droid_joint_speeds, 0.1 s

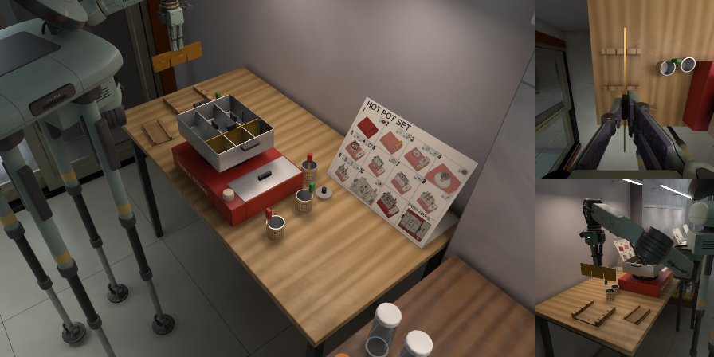R joints -67 114 65 100 61 107 -26, 650 71 288, 1 0 -100, -31 -95 0, 7. Torso joints 609. Base. Camera -475 -1104 1080, 61 41 -68, 56 -83 0

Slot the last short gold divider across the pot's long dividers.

[0.01, 0.02, -0.05, -0.04, -0.05, 0.05, 0.03, 1.00, 0.000, 0.000, 0.000, 0.00]
